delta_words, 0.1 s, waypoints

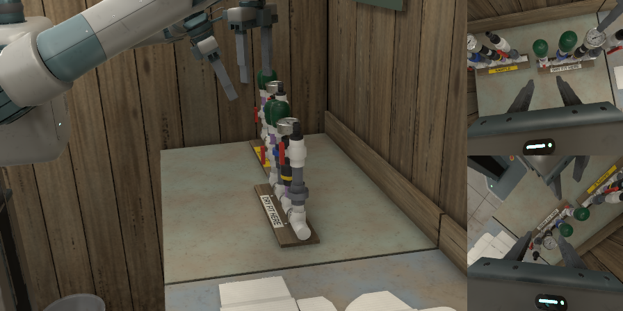R 39 285 1306, 1 100 1, 70 -2 71, 70. L -30 360 1438, 37 93 4, 13 -1 -99, 60. Base. Camera 682, -2 36 93, 100 6 0

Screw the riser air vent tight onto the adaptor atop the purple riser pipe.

R left 21 up 15 near 64 ccw 7 L left 1 up 2 tipleft 1 B500500500
